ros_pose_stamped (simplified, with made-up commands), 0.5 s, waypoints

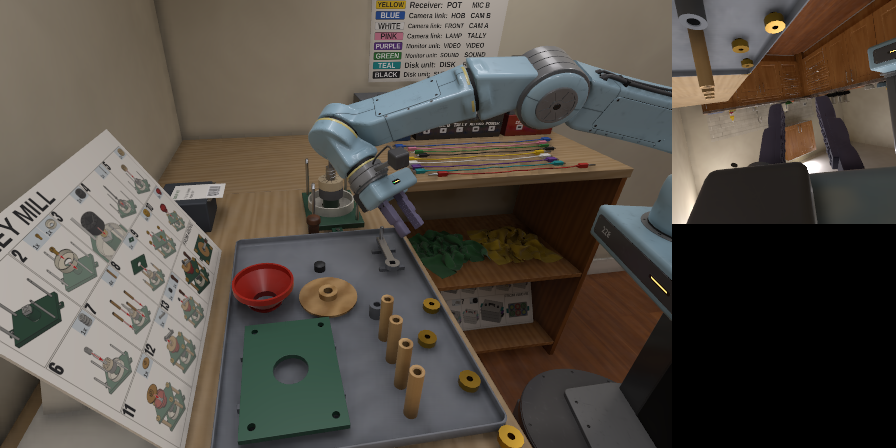R 647 175 135, -60 49 -63, -63 -78 0, 28. Camera 710 713 451, 8 -86 -50, -100 -9 0
pose: {position: {x: 0.6473, y: 0.1752, z: 0.1351}, orientation: {x: -0.851, y: 0.304, z: 0.404, w: 0.141}}
gripper: {position: 0.0280}

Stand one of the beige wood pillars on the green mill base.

pose: {position: {x: 0.6989, y: 0.2320, z: 0.1202}, orientation: {x: -0.727, y: 0.517, z: 0.367, w: 0.263}}
